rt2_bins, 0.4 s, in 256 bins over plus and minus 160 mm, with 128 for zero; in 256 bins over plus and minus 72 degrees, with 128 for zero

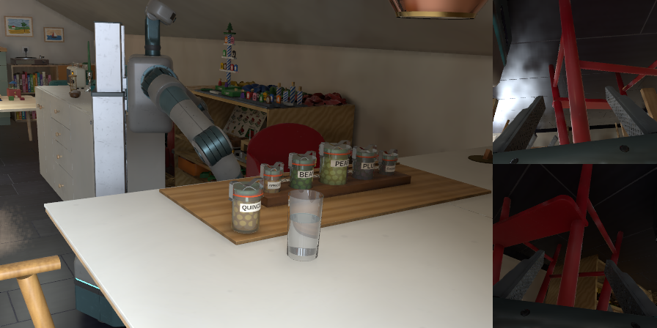R 455 -294 393, 38 60 -71, -86 51 -2, 100. L 453 135 393, 25 -66 -71, 92 40 -5, 100. Base. Camera 1 -2196 1171, 19 95 -24, 98 -19 3

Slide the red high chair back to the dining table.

0 156 171 76 128 128 128 56 146 80 76 128 128 128 55 128 128 128
